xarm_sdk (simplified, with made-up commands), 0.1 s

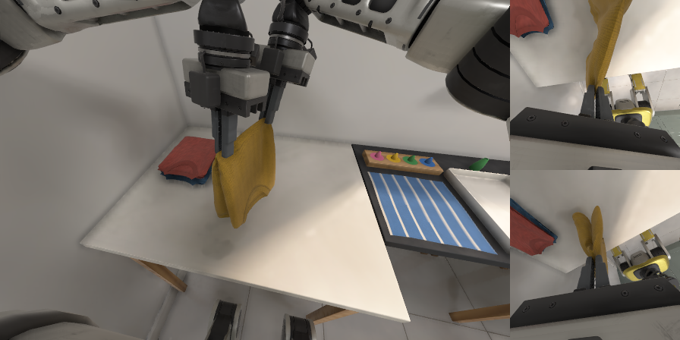R 459 46 265, -34 18 -92, -44 -90 -1, 4. L 339 104 264, -15 9 -98, -43 -90 -1, 5. Base. Camera 121 14 439, 70 12 -70, 17 -99 0
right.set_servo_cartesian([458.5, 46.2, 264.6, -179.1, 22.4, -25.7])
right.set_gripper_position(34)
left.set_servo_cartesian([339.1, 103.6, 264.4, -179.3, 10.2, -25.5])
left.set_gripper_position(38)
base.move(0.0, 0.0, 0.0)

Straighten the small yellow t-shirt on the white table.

right.set_servo_cartesian([456.8, 43.4, 266.5, -179.5, 22.8, -31.8])
right.set_gripper_position(0)
left.set_servo_cartesian([343.4, 113.3, 265.4, -179.6, 10.6, -31.5])
left.set_gripper_position(0)
